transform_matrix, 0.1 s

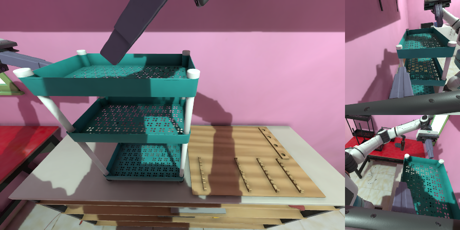R 346 88 481, 2 74 -67, 100 -2 1, 0. L 501 339 407, 17 -92 -34, -98 -19 1, 0. Base. Head 0 40. Camera 155 1 518, 77 0 -64, 0 -100 0
right matrix: 0.008 1.000 0.019 0.346 0.668 -0.019 0.744 0.088 0.744 0.007 -0.668 0.481; gripper: 0.000
left matrix: 0.072 -0.982 0.175 0.501 -0.333 -0.189 -0.924 0.339 0.940 0.008 -0.340 0.407; gripper: 0.000
base: 0.000 0.000 0.000
head: 0.001 0.691

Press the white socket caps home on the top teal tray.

right matrix: 0.008 1.000 0.012 0.349 0.705 -0.015 0.709 0.043 0.710 0.003 -0.705 0.485
left matrix: 0.097 -0.977 0.188 0.506 -0.419 -0.211 -0.883 0.317 0.903 0.007 -0.430 0.445
